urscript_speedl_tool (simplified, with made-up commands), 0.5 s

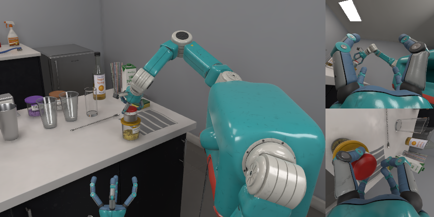R -143 486 1175, -36 73 58, 31 -49 81, 47, tips 0 -49 123, 12 0 116, 0 12 116, -46 0 123. L -130 542 695, -1 -83 56, 9 -56 -82, 105, tips 0 59 123, 60 0 123, 0 -60 123, -59 0 123. Camera 647, 1 39 92, 100 -3 0

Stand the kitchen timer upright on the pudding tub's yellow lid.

right: speedl(in_tool([0.001, 0.001, -0.001, 0.00, 0.00, 0.00]), a=5)
right: rq_move(74)
right: set_thumb([-0.002, -0.090, 0.009])
right: set_index([0.070, 0.000, 0.014])
right: set_middle([0.000, 0.070, 0.014])
right: set_ring([-0.110, 0.016, 0.022])
left: speedl(in_tool([0.000, 0.000, 0.000, 0.00, 0.00, 0.00]), a=5)
left: rq_move(41)
left: set_thumb([0.000, 0.000, 0.000])
left: set_index([0.000, 0.000, 0.000])
left: set_middle([0.000, 0.000, 0.000])
left: set_ring([0.000, 0.000, 0.000])
